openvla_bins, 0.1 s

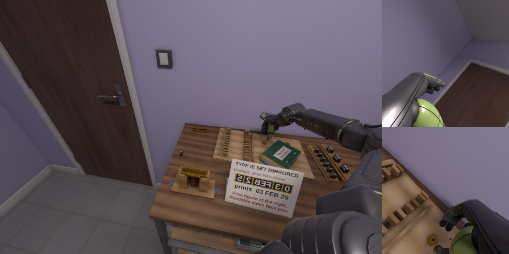R 392 43 793, 1 81 58, 6 -58 81, 33, tips 15 23 124, 24 70 125, 6 70 126, -10 40 66, -21 39 60. L -492 79 28, 14 -68 72, 92 36 16, 96, tips 15 12 123, 21 -106 124, 4 -106 125, -13 -107 122, -28 -104 102. Base. Head -33 36. Camera 573, 0 -81 -59

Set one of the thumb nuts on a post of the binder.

128 129 129 128 128 128 87 128 128 128 128 128 128 128 128 128 128 128 128 128 128 128 128 128 128 128 128 128 255 128 128 128 128 128 128 128 128 128 128 128 128 128 128 128 128 128 128 128 128
